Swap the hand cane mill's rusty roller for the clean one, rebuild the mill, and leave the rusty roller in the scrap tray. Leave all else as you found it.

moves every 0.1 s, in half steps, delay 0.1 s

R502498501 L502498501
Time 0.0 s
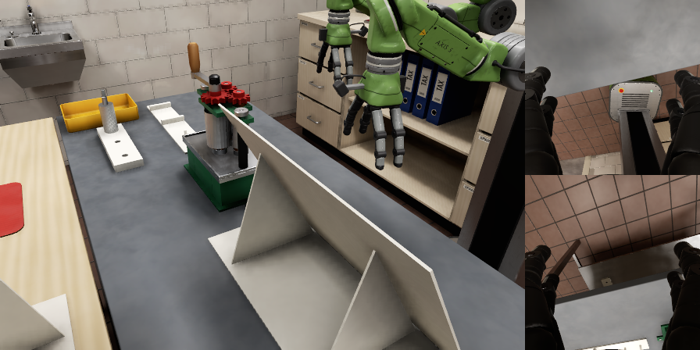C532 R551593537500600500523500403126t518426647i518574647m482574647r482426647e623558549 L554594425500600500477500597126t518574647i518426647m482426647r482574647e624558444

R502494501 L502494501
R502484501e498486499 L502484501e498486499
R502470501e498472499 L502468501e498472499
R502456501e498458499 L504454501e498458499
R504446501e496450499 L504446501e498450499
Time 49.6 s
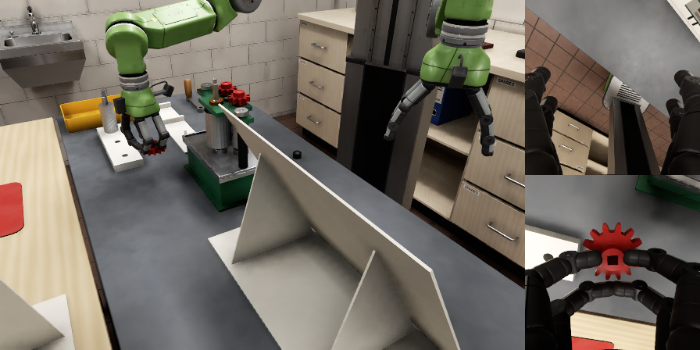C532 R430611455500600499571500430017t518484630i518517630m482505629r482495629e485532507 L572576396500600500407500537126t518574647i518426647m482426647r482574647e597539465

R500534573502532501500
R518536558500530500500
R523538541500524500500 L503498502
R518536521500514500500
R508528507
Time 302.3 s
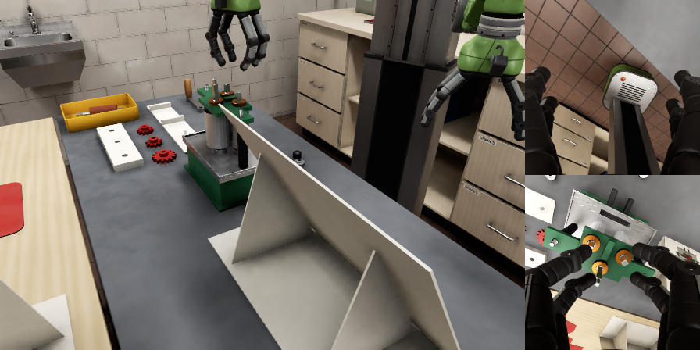C532 R487558451500600500586500449041t518471647i518529647m482528647r482472646e523513518 L592576410500600500407500536126t518574647i518426647m482426647r482574647e616539478

R524500514500426500500e513502510
R524502514500426500500e511508509
R523506513502426501500e511510509
R524514514502426501500
R525524517501426498500e513516514
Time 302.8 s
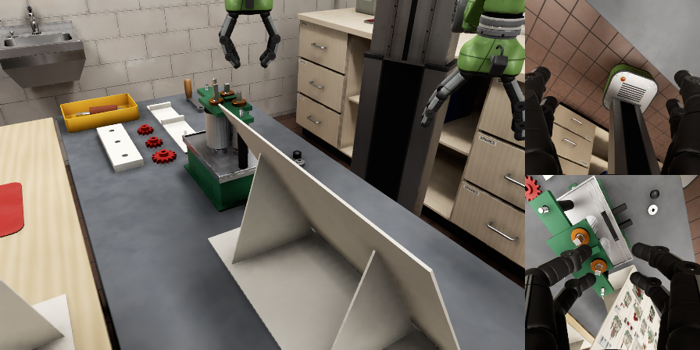C532 R494559454500600500598500521041t518471647i518529647m482528647r482472646e528514523 L592576410500600500407500536126t518574647i518426647m482426647r482574647e616539478

R525534517501426498500e514520515
R525540517500426500500e516522516
R526542515500424500500e516530516 Le499498497
R526542515500426500500e515530518
R528544516500426500500e515526518 Le499498497
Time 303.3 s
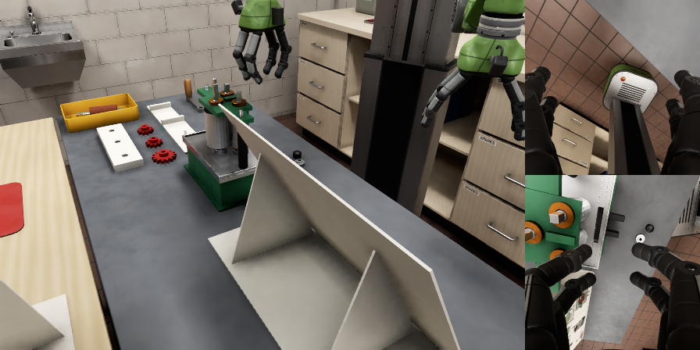C532 R500568457500600500567500574041t518471647i518529647m482528647r482472646e531519527 L592576410500600500407500536126t518574647i518426647m482426647r482574647e616539478

R528544516500426500500
R525544517500426500500
R525544517500426500500
R528542516500426500500
R526542515500426500500
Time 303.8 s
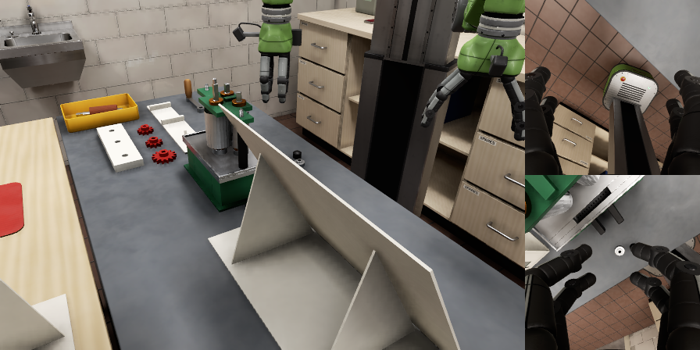C532 R507580461499600501505499600041t518471647i518529647m482528647r482472646e536525532 L592576410500600500407500536126t518574647i518426647m482426647r482574647e616539478

R525544517500426500500
R527544518499426497500
R526542515498426499500
R526544515500426500500
R525544517500426500500
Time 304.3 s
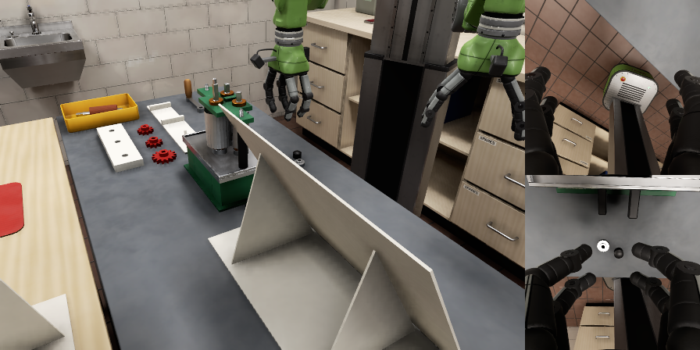C532 R514592464500600500441500580041t518471647i518529647m482528647r482472646e539529538 L592576410500600500407500536126t518574647i518426647m482426647r482574647e616539478

R525544517500426500500
R526544515498426499500
R524544514498428499500
R518546513500436500500
R511548509500448500500
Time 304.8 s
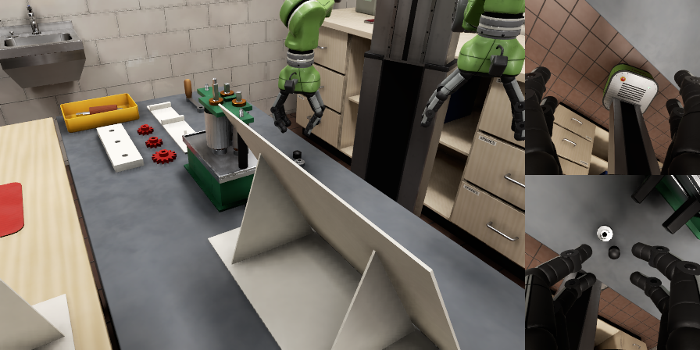C532 R521604468500600500403500525041t518471647i518529647m482528647r482472646e542532542 L592576410500600500407500536126t518574647i518426647m482426647r482574647e616539478

R506546506500470500500
R502542504
R501524503498500499500
hold
R499498502
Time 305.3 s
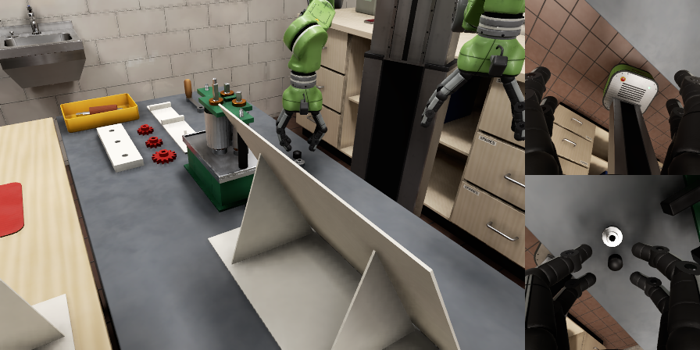C532 R522615469500600501400500501041t518471647i518529647m482528647r482472646e542536541 L592576410500600500407500536126t518574647i518426647m482426647r482574647e616539478

hold
R501498503500502500500t500501500i500499500m500499500r500501500
R500498500500516500500e501514498 Le499498497
R502498497500534500500
R503498495500552500500
